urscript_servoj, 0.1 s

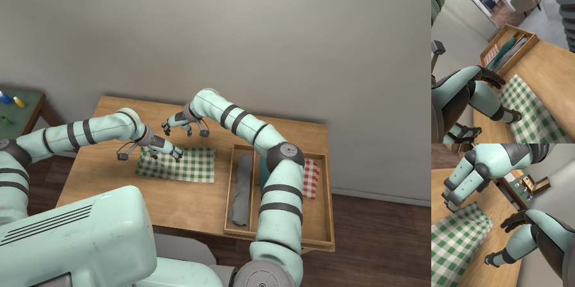R joints 79 28 -76 68 126 -61 -33, 510 33 152, 0 0 -100, -5 100 0, 59, tips 12 4 105, 18 75 105, 3 76 105. L joints 57 48 -59 107 102 -67 -7, 411 54 152, 0 -1 -100, -5 100 -1, 59, tips 12 -4 104, 18 -76 105, 3 -76 105. Torso joints 311. Base. Camera 49 -130 985, 47 3 -88, 14 -99 3
servoj([1.3710, 0.4898, -1.3351, 1.1920, 2.2025, -1.0684, -0.5713]) # right
rq_move(67) # right
set_thumb([0.012, 0.004, 0.105]) # right
set_index([0.018, 0.075, 0.105]) # right
set_middle([0.003, 0.076, 0.105]) # right
servoj([0.9901, 0.8306, -1.0333, 1.8739, 1.7835, -1.1624, -0.1163]) # left
rq_move(67) # left
set_thumb([0.012, -0.004, 0.104]) # left
set_index([0.018, -0.076, 0.105]) # left
set_middle([0.003, -0.076, 0.105]) # left
set_torso([0.311])
set_base([0.000, 0.000, 0.0000])

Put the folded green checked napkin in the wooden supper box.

servoj([1.3368, 0.4844, -1.2490, 1.2049, 2.1388, -1.1341, -0.5171]) # right
rq_move(66) # right
set_middle([0.003, 0.075, 0.105]) # right
servoj([1.0110, 0.8458, -1.0443, 1.8893, 1.7853, -1.1501, -0.1062]) # left
rq_move(66) # left
set_torso([0.299])
